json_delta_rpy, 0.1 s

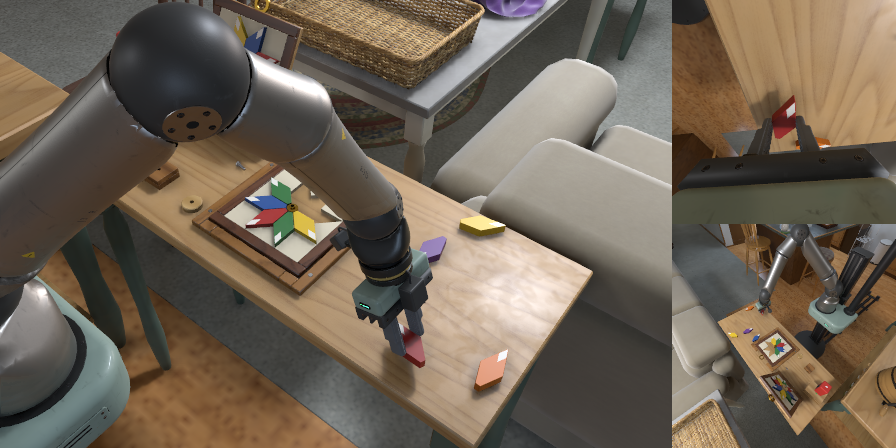R 423 -325 49, 0 -33 -94, 100 -2 1, 33. Base. Camera -35 -566 809, 54 44 -72, 63 -78 0

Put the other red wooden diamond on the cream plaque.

{"arm": {"position": {"x": 6.5, "y": 13.0, "z": 8.0}, "rotation": {"roll": 0.0, "pitch": -0.1, "yaw": -6.9}, "grip": 0.00}}
